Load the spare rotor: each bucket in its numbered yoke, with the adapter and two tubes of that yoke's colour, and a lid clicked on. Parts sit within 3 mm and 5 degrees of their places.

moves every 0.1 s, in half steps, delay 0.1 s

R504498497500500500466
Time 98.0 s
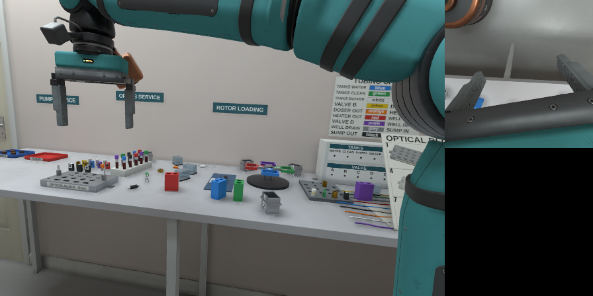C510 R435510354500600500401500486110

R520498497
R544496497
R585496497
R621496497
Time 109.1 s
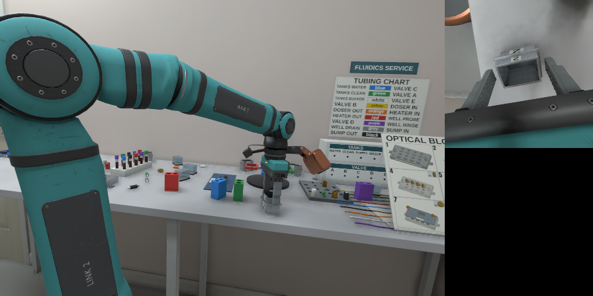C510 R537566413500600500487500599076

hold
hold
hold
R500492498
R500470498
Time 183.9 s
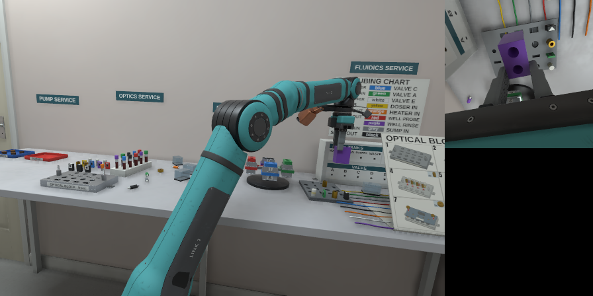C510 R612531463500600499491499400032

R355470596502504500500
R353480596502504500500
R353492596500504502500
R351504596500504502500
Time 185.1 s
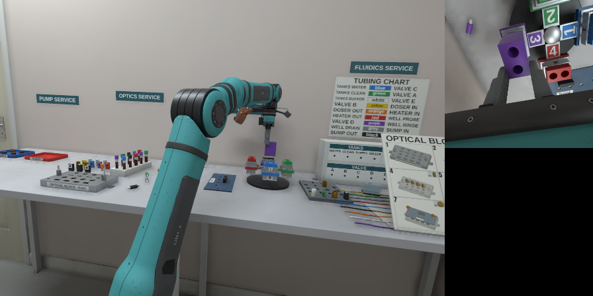C510 R550535505500600500485500401032

hold
R498498498
hold
R498500498
R498510498
R498526498
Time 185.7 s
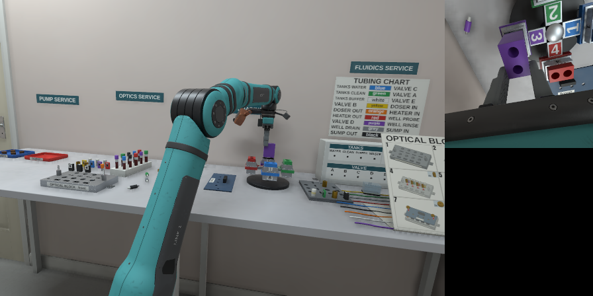C510 R549537506500600499485499401032

R498540498
R497548496
R497550496
R499550496
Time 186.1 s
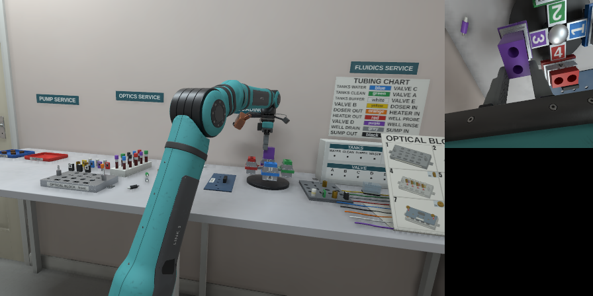C510 R549543506500600499485499401032

R500542498
R500534498
R498518498
R498508498
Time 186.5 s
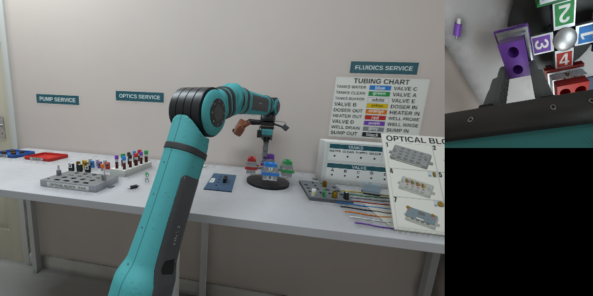C510 R549550506500600499485499401032

hold
hold
R498498498500500500514
hold
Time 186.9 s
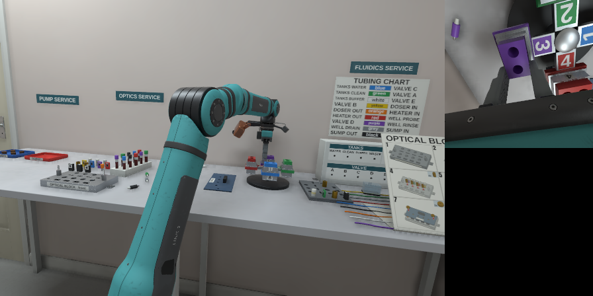C510 R549552506500600499485499401032

hold
hold
R497482496
R497458496
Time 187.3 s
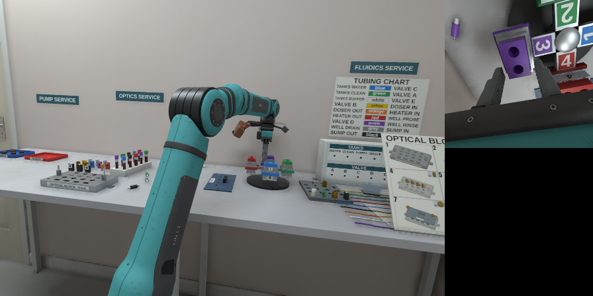C510 R549552506500600499485499401046

R482438499
R454430501500502500500
R412442504500504500500
R371462504
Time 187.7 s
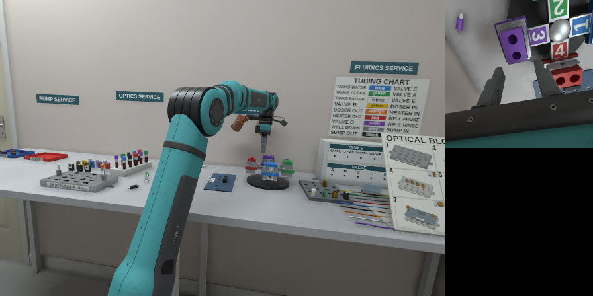C510 R547545506500600499485499401046

R343480505500506500500
R329494507500506500500
R325498507500508500500
R325500507500508502500
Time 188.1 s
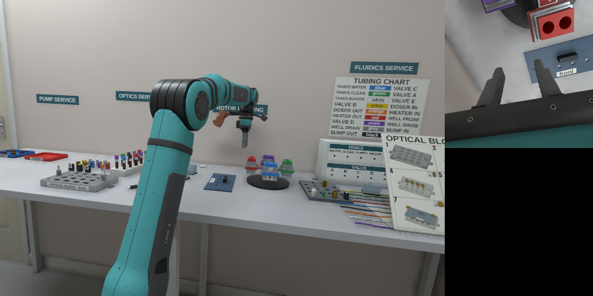C510 R521540507500600499481499402046

R325500507502508502500
R325502507502508502500
R323502508502508500500
R323502508500508500500
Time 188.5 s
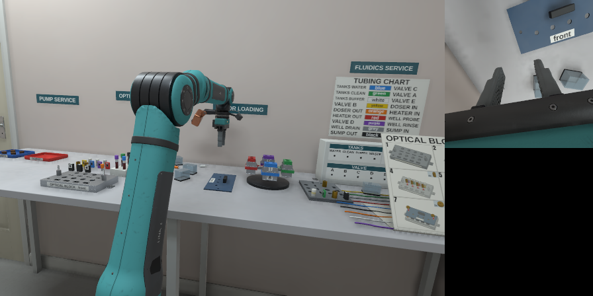C510 R493541509500600500477500403046

R323502508500510502500
R323502508500510502500
R323502508500510502500
R323502508500508502500
